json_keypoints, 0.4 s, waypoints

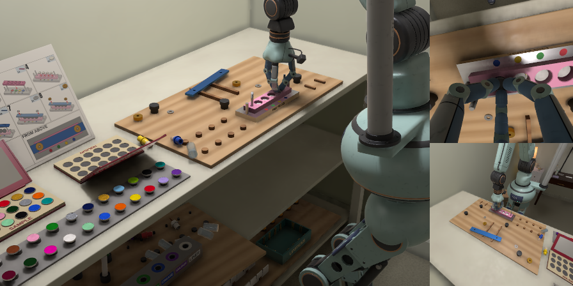R 358 -67 59, 0 0 -100, 64 77 0, 8, tips 0 -12 146, 10 6 146, -11 7 146. Base. Camera -527 1275 779, 56 -66 -50, -77 -64 -1
{"arm": {"points": [358.0, -67.0, 179.2, 348.6, -77.9, 59.2, 366.6, -56.5, 59.1], "thumb": [0.0, -11.8, 145.7], "index": [9.9, 5.7, 145.7], "middle": [-11.0, 6.5, 145.8]}, "base": [0.0, 0.0, 0.000]}

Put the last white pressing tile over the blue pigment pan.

{"arm": {"points": [358.0, -67.0, 179.2, 343.1, -84.4, 59.3, 372.0, -50.0, 59.1], "thumb": [0.0, -19.9, 146.9], "index": [17.5, 10.1, 146.8], "middle": [-17.6, 9.7, 147.0]}}
